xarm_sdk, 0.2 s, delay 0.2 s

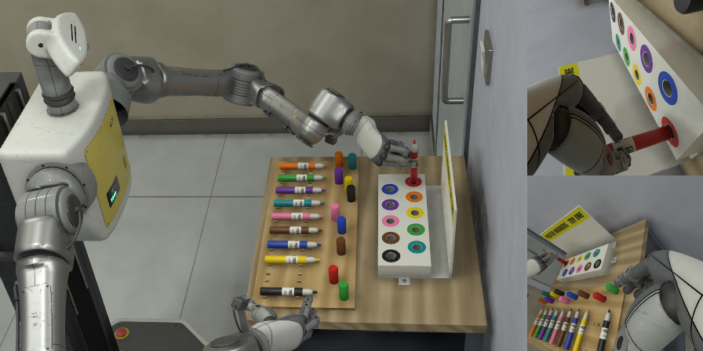R 522 -346 176, -27 91 -32, 93 16 -34, 104, tips 9 -10 133, 25 112 135, 6 113 135, -11 113 131. L 787 158 110, 88 14 -44, -17 99 -2, 6, tips 16 -33 134, 17 -64 136, 7 -47 77, -10 -44 69. Base. Camera 708 -1314 1269, -14 77 -63, 99 10 -10
right.set_servo_cartesian([521.9, -346.1, 176.2, -133.0, -62.1, 56.2])
right.set_gripper_position(850)
right.move_thumb(8.8, -10.0, 133.1)
right.move_index(24.9, 112.3, 134.9)
right.move_middle(6.5, 112.7, 135.3)
right.move_ring(-11.4, 113.1, 131.3)
left.set_servo_cartesian([787.0, 157.9, 110.5, -177.6, 63.6, -168.2])
left.set_gripper_position(49)
left.move_thumb(15.7, -33.4, 134.2)
left.move_index(16.8, -64.1, 136.0)
left.move_middle(6.8, -47.1, 77.5)
left.move_ring(-10.5, -43.5, 68.5)
base.move(0.0, 0.0, 0.0)

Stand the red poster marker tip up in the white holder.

right.set_servo_cartesian([521.8, -346.1, 176.3, -133.0, -62.1, 56.3])
right.move_thumb(8.8, -9.9, 133.1)
right.move_index(24.9, 112.2, 134.9)
right.move_middle(6.5, 112.7, 135.4)
right.move_ring(-11.4, 113.0, 131.4)
left.set_servo_cartesian([786.9, 157.4, 93.2, -177.1, 63.9, -167.7])
left.set_gripper_position(16)
left.move_thumb(15.8, -36.0, 134.4)
left.move_index(17.9, -60.6, 135.3)
left.move_middle(6.8, -47.0, 77.3)
left.move_ring(-10.5, -43.5, 68.4)
